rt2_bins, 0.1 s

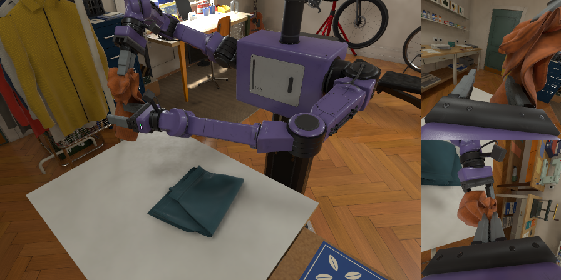R 517 -294 1267, 61 23 -76, 71 27 65, 8. L 573 -282 1158, 35 -94 0, -94 -35 0, 66. Base. Camera 904 400 1567, -58 -54 -60, -65 76 -5

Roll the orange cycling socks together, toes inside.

0 127 127 127 129 125 129 243 128 128 128 128 128 128 76 128 128 128
